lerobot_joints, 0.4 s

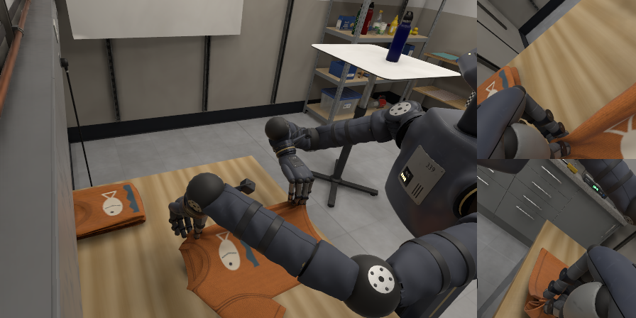R joints 49 29 -43 107 105 -89 -51, 392 -32 76, -14 24 -96, -44 85 28, 0, tips 15 38 125, 22 51 126, 2 49 125, -12 47 121, -27 49 109. L joints 80 23 -66 56 89 -74 -34, 682 120 76, -4 6 -100, -47 88 7, 0, tips 16 -37 125, 22 -51 126, 5 -51 126, -12 -47 122, -28 -49 110. Torso joints 552. Base. Camera 628 625 637, -5 -83 -55, -99 -1 11
{"right_j1.pos": 49.3, "right_j2.pos": 29.2, "right_j3.pos": -42.6, "right_j4.pos": 106.5, "right_j5.pos": 105.1, "right_j6.pos": -89.4, "right_j7.pos": -50.9, "right_grip.pos": 0, "right_thumb_x.pos": 14.7, "right_thumb_y.pos": 38.1, "right_thumb_z.pos": 124.9, "right_index_x.pos": 21.9, "right_index_y.pos": 51.3, "right_index_z.pos": 126.0, "right_middle_x.pos": 1.8, "right_middle_y.pos": 49.4, "right_middle_z.pos": 124.5, "right_ring_x.pos": -12.4, "right_ring_y.pos": 46.8, "right_ring_z.pos": 121.1, "right_little_x.pos": -27.2, "right_little_y.pos": 49.0, "right_little_z.pos": 109.2, "left_j1.pos": 80.0, "left_j2.pos": 23.0, "left_j3.pos": -66.0, "left_j4.pos": 55.7, "left_j5.pos": 89.0, "left_j6.pos": -73.7, "left_j7.pos": -34.1, "left_grip.pos": 0, "left_thumb_x.pos": 16.0, "left_thumb_y.pos": -37.1, "left_thumb_z.pos": 124.6, "left_index_x.pos": 21.5, "left_index_y.pos": -50.6, "left_index_z.pos": 125.8, "left_middle_x.pos": 5.2, "left_middle_y.pos": -50.8, "left_middle_z.pos": 125.6, "left_ring_x.pos": -12.4, "left_ring_y.pos": -47.0, "left_ring_z.pos": 122.0, "left_little_x.pos": -27.9, "left_little_y.pos": -48.9, "left_little_z.pos": 109.7, "t1.pos": 551.6, "forward.pos": 0.0, "left.pos": 0.0, "turn_left.pos": 0.0}

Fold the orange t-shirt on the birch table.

{"right_j1.pos": 46.1, "right_j2.pos": 30.8, "right_j3.pos": -40.9, "right_j4.pos": 103.3, "right_j5.pos": 107.3, "right_j6.pos": -89.6, "right_j7.pos": -56.6, "right_grip.pos": 0, "right_thumb_x.pos": 21.8, "right_thumb_y.pos": 83.8, "right_thumb_z.pos": 96.1, "right_index_x.pos": 17.4, "right_index_y.pos": 23.3, "right_index_z.pos": 110.6, "right_middle_x.pos": 4.7, "right_middle_y.pos": 37.6, "right_middle_z.pos": 117.6, "right_ring_x.pos": -12.4, "right_ring_y.pos": 47.1, "right_ring_z.pos": 121.6, "right_little_x.pos": -27.1, "right_little_y.pos": 49.2, "right_little_z.pos": 109.2, "left_j1.pos": 79.6, "left_j2.pos": 19.4, "left_j3.pos": -66.7, "left_j4.pos": 51.3, "left_j5.pos": 87.9, "left_j6.pos": -72.6, "left_j7.pos": -35.2, "left_grip.pos": 0, "left_thumb_x.pos": 22.2, "left_thumb_y.pos": -82.0, "left_thumb_z.pos": 96.9, "left_index_x.pos": 17.7, "left_index_y.pos": -22.9, "left_index_z.pos": 110.7, "left_middle_x.pos": 4.7, "left_middle_y.pos": -37.3, "left_middle_z.pos": 117.7, "left_ring_x.pos": -12.4, "left_ring_y.pos": -47.3, "left_ring_z.pos": 122.0, "left_little_x.pos": -27.7, "left_little_y.pos": -49.3, "left_little_z.pos": 109.6, "t1.pos": 551.6, "forward.pos": 0.0, "left.pos": 0.0, "turn_left.pos": 0.0}
